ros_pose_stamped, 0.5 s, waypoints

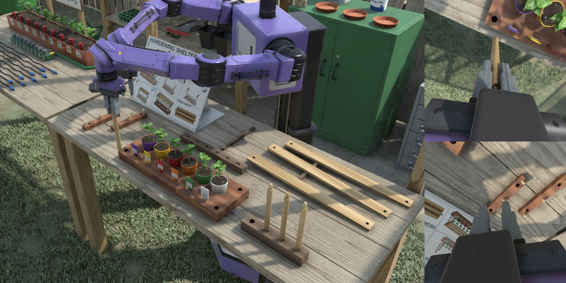R 585 -82 184, -1 0 -100, 98 -18 -1, 22. L 655 134 239, 0 1 -100, -70 71 1, 15. Base. Camera 694 1435 1008, -23 -78 -58, -96 29 -1
right_pose: {position: {x: 0.5847, y: -0.0824, z: 0.1845}, orientation: {x: -0.767, y: -0.642, z: 0.002, w: 0.003}}
right_gripper: {position: 0.0219}
left_pose: {position: {x: 0.6549, y: 0.1345, z: 0.2389}, orientation: {x: -0.379, y: 0.925, z: 0.003, w: 0.000}}
left_gripper: {position: 0.0149}
base: {forward: 0.0000, left: 0.0000, turn_left: 0.000}

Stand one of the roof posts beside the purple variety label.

right_pose: {position: {x: 0.5844, y: -0.0812, z: 0.1850}, orientation: {x: -0.767, y: -0.642, z: 0.002, w: 0.002}}
left_pose: {position: {x: 0.6319, y: 0.0959, z: 0.2114}, orientation: {x: -0.301, y: 0.953, z: 0.002, w: 0.004}}
left_gripper: {position: 0.0081}
